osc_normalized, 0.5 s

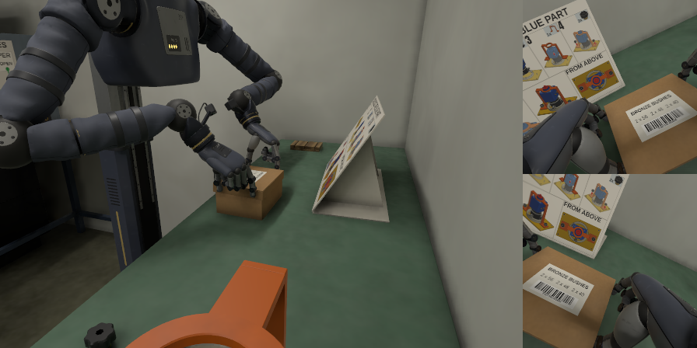R 346 -130 79, -3 25 -97, 100 0 -3, 49, tips 13 4 124, 14 93 126, 6 43 72, -10 41 64, -21 39 58. L 346 55 76, -2 -30 -96, -100 -1 2, 50, tips 12 -2 125, 14 -91 125, 6 -43 73, -10 -40 64, -22 -39 59. Base. Camera 674 -796 385, -34 88 -34, 93 36 -1

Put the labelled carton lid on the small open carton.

[0.001, 0.004, -0.077, 0.036, -0.038, 0.004, -0.03, 0.000, 0.000, 0.000, 0.000, 0.000, 0.000, 0.000, 0.000, 0.000, 0.000, 0.000, 0.000, 0.000, 0.000, 0.000, 0.006, 0.007, -0.054, 0.037, -0.035, -0.005, -0.05, 0.000, 0.000, 0.000, 0.000, 0.000, 0.000, 0.000, 0.000, 0.000, 0.000, 0.000, 0.000, 0.000, 0.000, 0.000, 0.000, 0.000, 0.000]
